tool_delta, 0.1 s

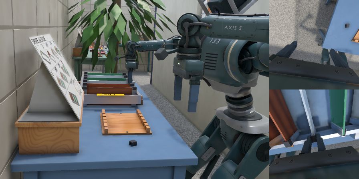R -14 309 1573, 0 100 0, -16 0 99, 18. L 149 193 719, 1 100 -1, -16 1 99, 110. Base. Camera 417, 1 22 97, 100 -5 0

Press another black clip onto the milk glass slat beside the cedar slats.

R500500498500500500482 L500500500 B500500500
